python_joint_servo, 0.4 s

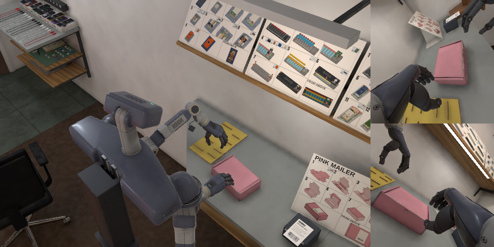R joints -45 -20 -1 111 -72 -50 77, 426 -73 131, 64 -4 -77, 77 -3 64, 41, tips 15 19 124, 21 75 125, 4 75 125, -12 76 122, -28 77 109. L joints 20 42 -27 71 51 -84 -52, 574 128 142, 2 -5 -100, -46 89 -6, 52, tips 15 -13 125, 21 -80 125, 4 -80 125, -12 -81 122, -28 -83 109. Torso joints 696. Base. Camera -389 -816 1545, 46 57 -68, 75 -66 -5
right.servo_j([-0.783, -0.352, -0.016, 1.943, -1.264, -0.879, 1.348])
right.gripper.move(0.041)
right.move_thumb(0.015, 0.019, 0.124)
right.move_index(0.021, 0.075, 0.125)
right.move_middle(0.004, 0.075, 0.125)
right.move_ring(-0.012, 0.076, 0.122)
right.move_little(-0.028, 0.077, 0.109)
left.servo_j([0.346, 0.729, -0.472, 1.246, 0.887, -1.474, -0.900])
left.gripper.move(0.052)
left.move_thumb(0.015, -0.013, 0.125)
left.move_index(0.021, -0.080, 0.125)
left.move_middle(0.004, -0.080, 0.125)
left.move_ring(-0.012, -0.081, 0.122)
left.move_little(-0.028, -0.083, 0.109)
torso.move(0.696)
base.move(0.000, 0.000, 0.000)

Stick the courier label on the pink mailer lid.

right.servo_j([-0.783, -0.344, -0.017, 1.937, -1.262, -0.881, 1.345])
right.gripper.move(0.042)
right.move_index(0.021, 0.074, 0.126)
right.move_middle(0.004, 0.075, 0.126)
right.move_ring(-0.012, 0.075, 0.122)
right.move_little(-0.028, 0.078, 0.109)
left.servo_j([0.347, 0.732, -0.471, 1.235, 0.891, -1.471, -0.909])
left.move_index(0.021, -0.081, 0.125)
left.move_middle(0.003, -0.081, 0.125)
left.move_little(-0.028, -0.084, 0.109)
base.move(-0.017, -0.104, 0.118)
